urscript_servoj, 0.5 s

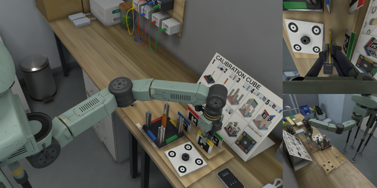R joints -15 98 84 64 86 99 -142, 836 -192 87, 0 0 -100, 100 4 0, 3. Torso joints 552. Base. Camera 250 -649 985, 37 63 -68, 86 -50 1
servoj([-0.2553, 1.7059, 1.4581, 1.1087, 1.4979, 1.7304, -2.4820])
rq_move(248)
set_torso([0.552])
set_base([0.000, 0.000, 0.0000])

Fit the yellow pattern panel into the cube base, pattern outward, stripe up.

servoj([-0.2462, 1.7293, 1.4394, 1.0864, 1.4887, 1.7587, -2.4689])
rq_move(255)
set_torso([0.551])
